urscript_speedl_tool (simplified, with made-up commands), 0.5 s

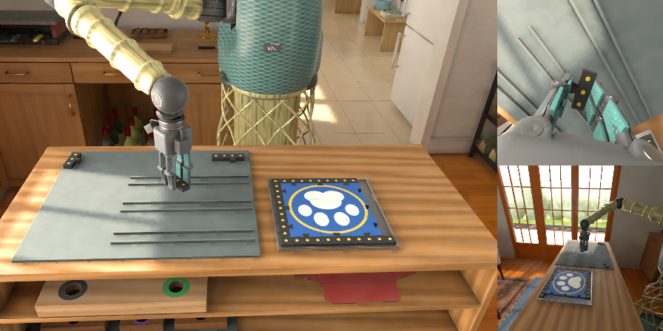R -173 645 956, 0 100 0, 74 0 68, 33. Base. Camera 725, 1 53 85, 100 -2 0

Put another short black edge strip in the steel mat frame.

speedl(in_tool([-0.196, 0.147, -0.001, 0.00, 0.01, 0.28]), a=5)
rq_move(200)
set_base([0.000, 0.000, 0.000])
